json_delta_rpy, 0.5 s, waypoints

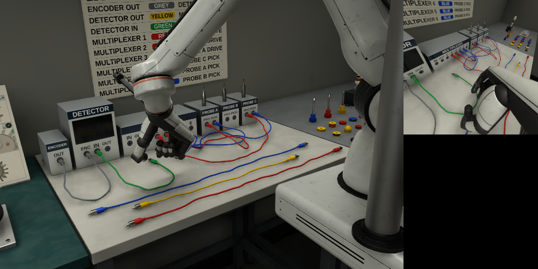R 501 350 82, 31 32 -90, 41 -89 -18, 23, tips 24 36 154, 24 98 157, 9 62 105, -14 57 94, -30 56 84. Base. Camera -387 652 482, 83 -43 -34, -47 -88 -4

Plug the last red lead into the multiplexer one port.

{"arm": {"position": {"x": -144.2, "y": 66.2, "z": -36.3}, "rotation": {"roll": -8.4, "pitch": -3.9, "yaw": 33.6}, "thumb": {"thumb_x": 0.1, "thumb_y": -0.2, "thumb_z": 0.0}, "index": {"index_x": -0.3, "index_y": 0.1, "index_z": 0.0}, "middle": {"middle_x": 0.0, "middle_y": 0.0, "middle_z": -0.5}, "ring": {"ring_x": -0.1, "ring_y": -0.1, "ring_z": -0.1}, "little": {"little_x": 0.0, "little_y": 0.1, "little_z": -0.3}}, "base": {"forward": 0.0, "left": 0.1, "turn_left": 0.0}}
